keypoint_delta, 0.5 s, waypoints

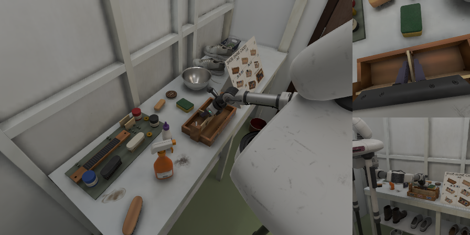R 136 748 786, -46 82 34, 59 0 81, 16. Base. Camera 795, -2 70 71, 100 3 0

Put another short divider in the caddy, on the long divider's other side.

R494447502500502494497502496 B500500500
